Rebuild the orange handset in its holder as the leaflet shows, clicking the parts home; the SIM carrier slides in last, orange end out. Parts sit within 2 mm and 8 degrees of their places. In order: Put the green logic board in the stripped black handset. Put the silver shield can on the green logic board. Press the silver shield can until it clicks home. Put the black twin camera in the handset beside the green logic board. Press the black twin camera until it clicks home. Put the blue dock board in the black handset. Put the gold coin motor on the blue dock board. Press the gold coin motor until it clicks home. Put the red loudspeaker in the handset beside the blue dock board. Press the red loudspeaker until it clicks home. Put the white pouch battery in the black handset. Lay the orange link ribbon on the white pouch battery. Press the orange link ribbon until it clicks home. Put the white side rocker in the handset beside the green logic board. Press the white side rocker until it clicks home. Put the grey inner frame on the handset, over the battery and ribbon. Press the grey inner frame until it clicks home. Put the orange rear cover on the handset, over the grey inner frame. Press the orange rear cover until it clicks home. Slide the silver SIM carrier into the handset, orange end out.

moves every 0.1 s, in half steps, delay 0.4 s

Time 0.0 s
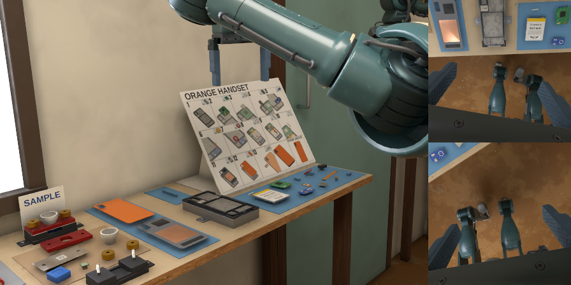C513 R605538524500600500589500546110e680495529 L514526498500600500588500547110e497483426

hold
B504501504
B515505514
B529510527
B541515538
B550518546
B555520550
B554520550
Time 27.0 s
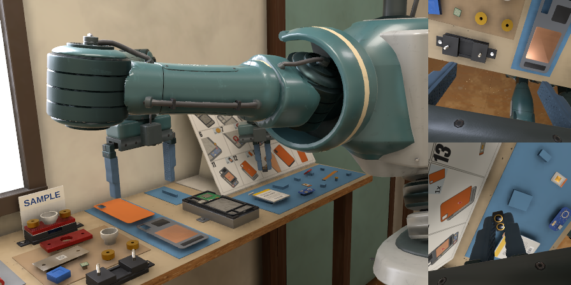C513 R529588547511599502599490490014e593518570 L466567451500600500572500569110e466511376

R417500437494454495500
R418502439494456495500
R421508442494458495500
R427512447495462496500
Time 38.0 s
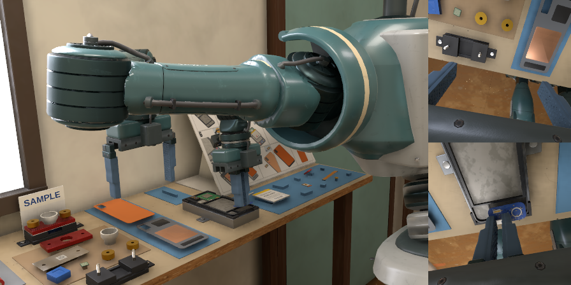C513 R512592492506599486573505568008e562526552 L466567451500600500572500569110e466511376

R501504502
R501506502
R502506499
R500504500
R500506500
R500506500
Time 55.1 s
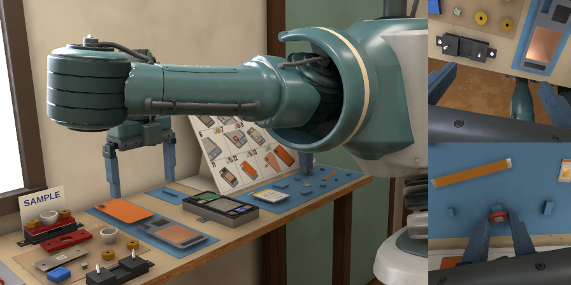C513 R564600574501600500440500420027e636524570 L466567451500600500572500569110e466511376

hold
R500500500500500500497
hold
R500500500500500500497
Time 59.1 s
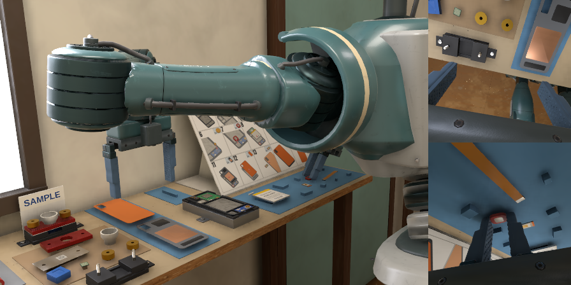C513 R564601562455586477547501412021e657526560 L466567451500600500572500569110e466511376

hold
hold
hold
R500484497
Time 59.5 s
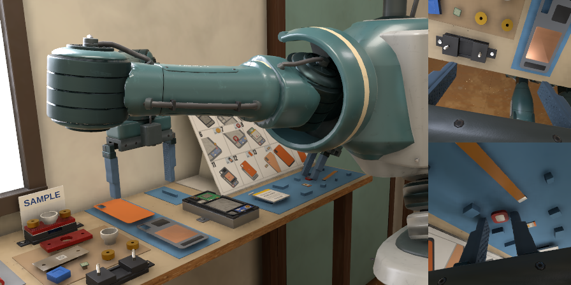C513 R564601562456587478547501412027e657526560 L466567451500600500572500569110e466511376

R502466499500498497500
R504466502508500484500e489484508
R507480502514500469500
R508492504521500461500
R509504506523500460500
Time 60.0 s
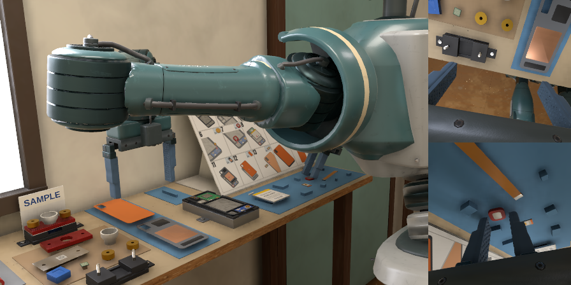C513 R564598562456587477547501412027e657526560 L466567451500600500572500569110e466511376

R508510507521500461500
R506514505519500465500
R502516503512500476500
R501516502508500487500
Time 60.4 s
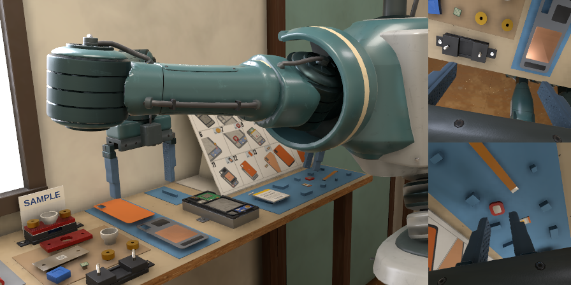C513 R565594562477597488547501412027e652523563 L466567451500600500572500569110e466511376

R502512499
hold
hold
hold
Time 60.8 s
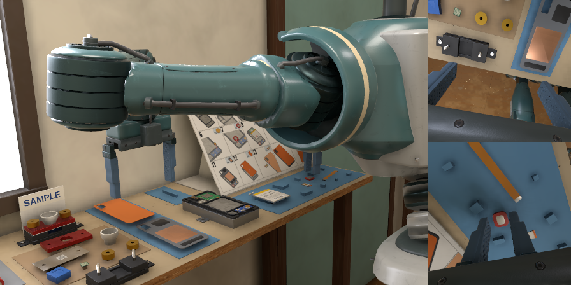C513 R566598564499600500547500412027e640524568 L466567451500600500572500569110e466511376

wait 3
R500506500
R500512500500498500500
R500514500
R498514501
hold
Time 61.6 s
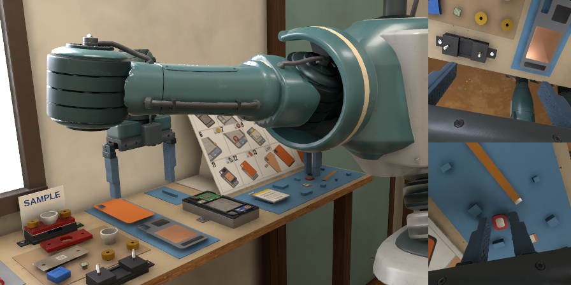C513 R566599563500600501547501412027e639524569 L466567451500600500572500569110e466511376

hold
R500500500
R500500500500500500497
hold
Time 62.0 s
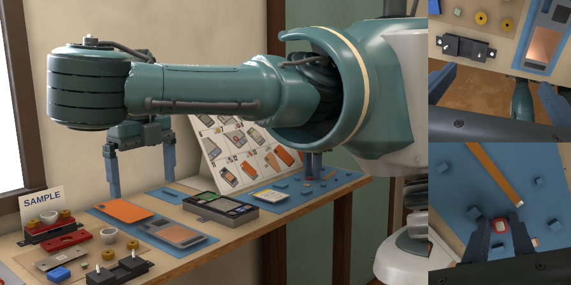C513 R566601563500600501548501412027e638525569 L466567451500600500572500569110e466511376

R500500500500500500496
hold
R500500500500500500497
hold
hold
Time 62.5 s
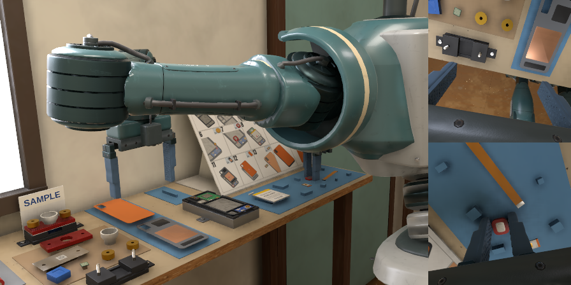C513 R566602563500600501548501412024e638525569 L466567451500600500572500569110e466511376

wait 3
R496478495
R490456487500494500500
R473446468501474502500
R453450445501454504500
R440466430501444504500e435484517
R434484422502440503500
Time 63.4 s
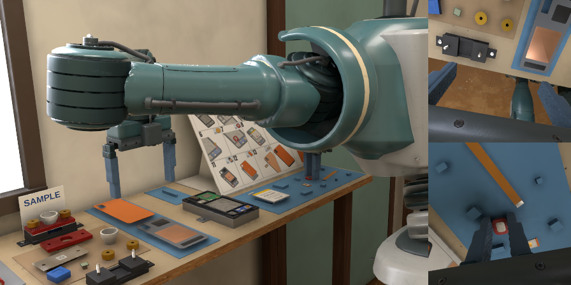C513 R566600563500600501548501412021e638525569 L466567451500600500572500569110e466511376

R431494419504440505500
R430498418504442505500
R433500418504444505500
R431500419504442505500
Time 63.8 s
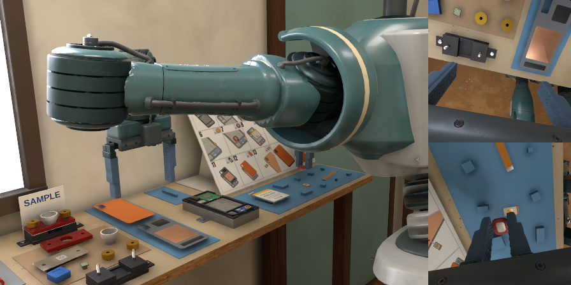C513 R557590552497600501571503430021e630522571 L466567451500600500572500569110e466511376

R431500419505442506500e395500481
R431500419505444506500e398496475
R431500419506444505500
R430500418506442505500
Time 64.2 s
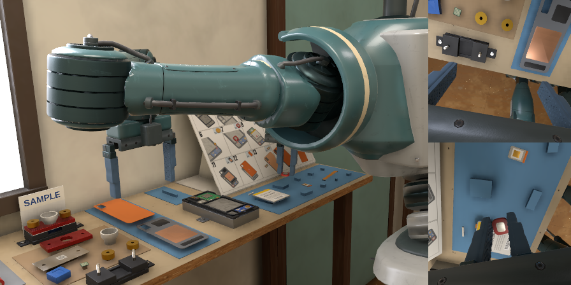C513 R542589535493600502594507468021e608522572 L466567451500600500572500569110e466511376

R431500419506442505500
R431502419508442504500
R434508422508446504500
R441514432508452504500
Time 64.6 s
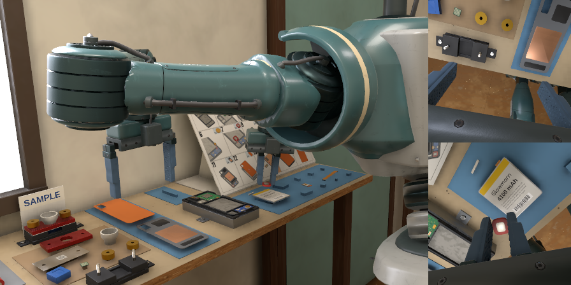C513 R526589516489599503599511512021e585522567 L466567451500600500572500569110e466511376

R458518451505464504500
R475518471502478503500
R489512486501490502500
hold
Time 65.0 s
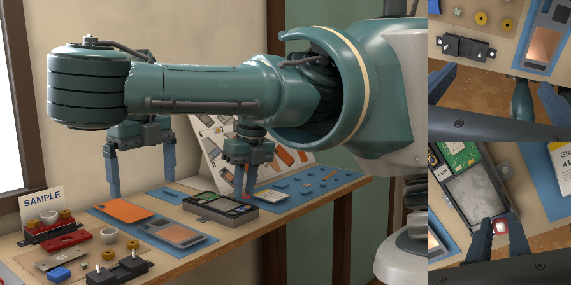C513 R511590499485599503584511553021e565522555 L466567451500600500572500569110e466511376

hold
hold
hold
hold
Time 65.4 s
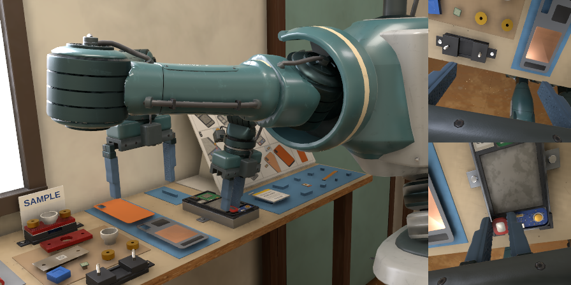C513 R505593491483598503572510568021e558524548 L466567451500600500572500569110e466511376

hold
R498502501502500503500
R500504503505502506500
R500504500
R500504500
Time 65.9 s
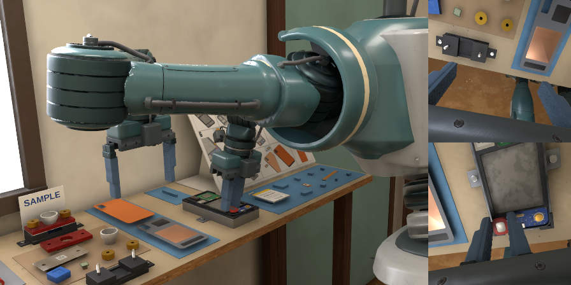C513 R505593491483598503573510568021e558524548 L466567451500600500572500569110e466511376

R503504500
R504502499502500499500
R503502500508500494500
R500502500510500490500
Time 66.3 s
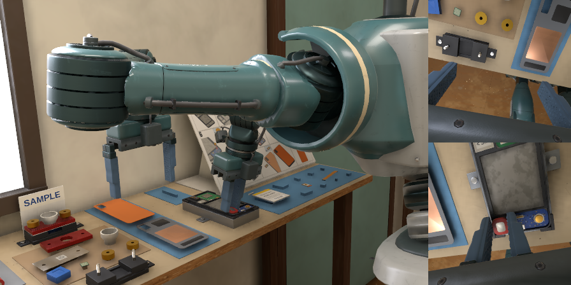C513 R505594491480598506573511568021e558524548 L466567451500600500572500569110e466511376

R499502498507500492500
hold
hold
hold
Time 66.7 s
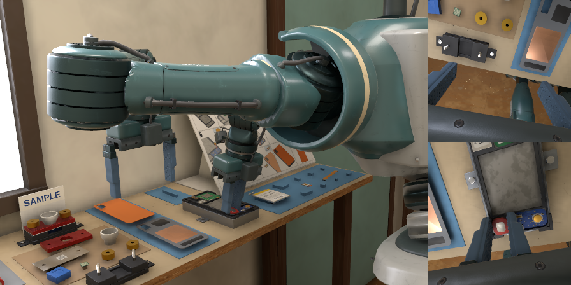C513 R505594491483598509573506568021e557524547 L466567451500600500572500569110e466511376

hold
hold
hold
R500500500500500500504
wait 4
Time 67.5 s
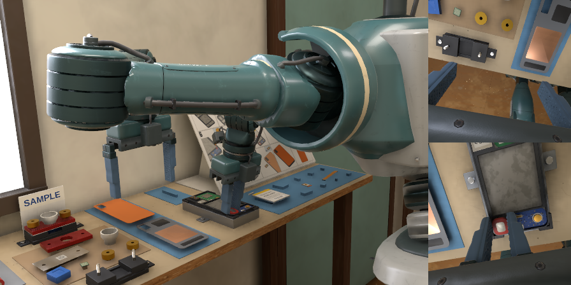C513 R505595491485598511573503568021e555523545 L466567451500600500572500569110e466511376

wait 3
R500498500
R502496499498500497500
R503496498488498484500
R508498497479498473475
R506498498484500479500
hold
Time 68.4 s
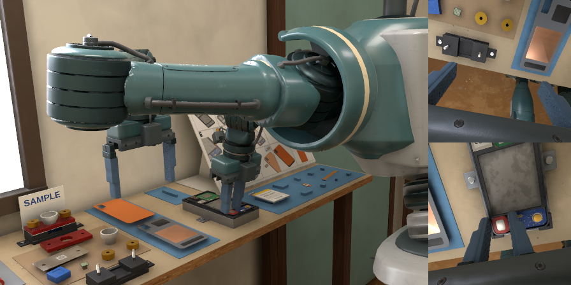C513 R505594491485598511573503568025e555523545 L466567451500600500572500569110e466511376

R500500497499500498500
hold
hold
R500502500
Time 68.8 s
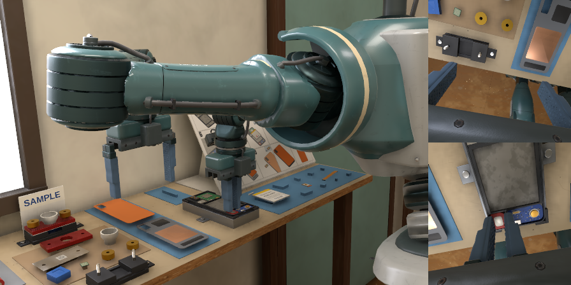C513 R506594491499600500573500568010e556525546 L466567451500600500572500569110e466511376

R500506500
R501510502
R501514502
R500516500
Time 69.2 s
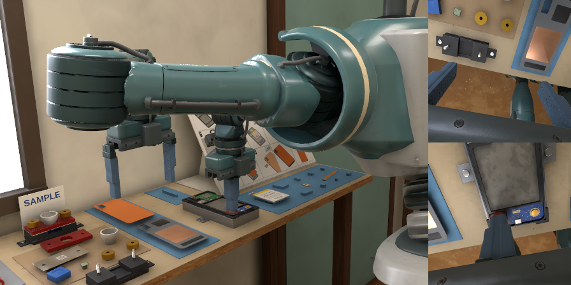C513 R506594491500600500573500568000e556525546 L466567451500600500572500569110e466511376

R500522500
R500526500
R501532502
R501534502
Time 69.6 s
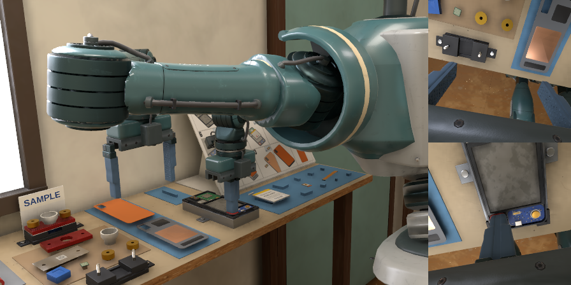C513 R506595491499600500573501568000e556526546 L466567451500600500572500569110e466511376

hold
hold
R504514505
R508496511500506497500
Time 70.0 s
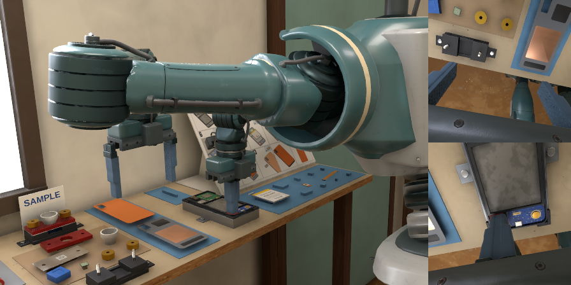C513 R506595491499600500573501568000e556526546 L466567451500600500572500569110e466511376

R522482529502532499500
R532472546500562500500
R541478557500578500500
R546488563500584500540
R548496564500584500540
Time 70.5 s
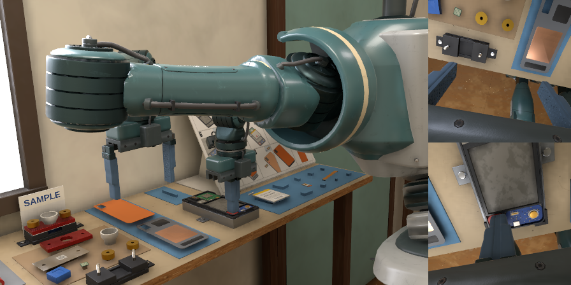C513 R507595492500600500576500565000e556526546 L466567451501600500572500569110e466511376

R550500565500586500540
R548506564500586497540
R546510561500582497540e563498533
R544518557500578500540
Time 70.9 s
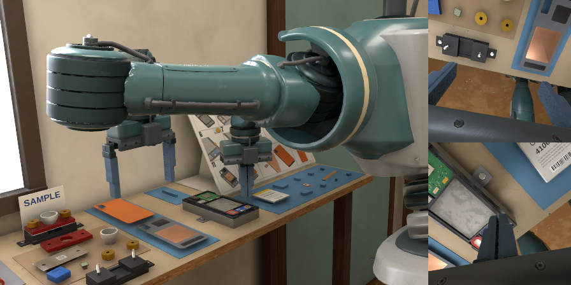C513 R517590505499600500599501512006e567524556 L466567451500600500572500569110e466511376

R539524551500572500540
R527526535500550500535
R515522519502528499500
R506512508502512499500
